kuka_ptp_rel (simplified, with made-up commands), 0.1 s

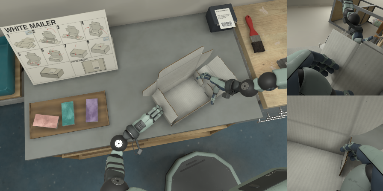R joints 102 39 48 113 14 25 -15, 499 -69 60, -5 57 -82, 99 -6 -10, 81, tips 14 -29 92, 21 105 93, 0 111 90, -11 108 90. L joints 78 48 33 75 -71 -37 -90, 481 178 71, 32 -74 -59, -8 60 -80, 47, tips 13 -13 105, 17 -71 106, 3 -75 105, -10 -78 102. Torso joints 788. Base. Camera 307 310 1006, 29 -12 -95, -40 -92 -1

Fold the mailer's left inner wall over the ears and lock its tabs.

L: PTP_REL {A1 2.02, A2 -1.02, A3 -0.78, A4 0.65, A5 1.43, A6 -0.24, A7 0.39}
L: GRIP(63.5)
L: SET_index({index_x 0.6, index_y -2.6, index_z -0.5})
L: SET_middle({middle_x 0.0, middle_y 1.2, middle_z -0.5})
